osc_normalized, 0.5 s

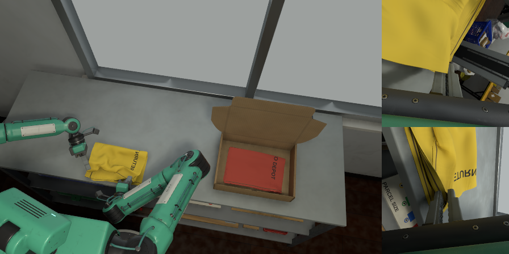R 415 -67 31, 82 1 -58, 58 1 82, 9. L 443 133 41, -63 -38 -67, -58 -34 74, 2. Base. Camera 9 -415 1457, 45 7 -89, 16 -99 0

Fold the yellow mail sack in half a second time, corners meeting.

[-0.017, 0.003, -0.010, -0.003, 0.003, 0.000, 0.93, 0.000, 0.000, 0.000, 0.000, 0.000, 0.000, 1.00, 0.000, 0.000, 0.000]
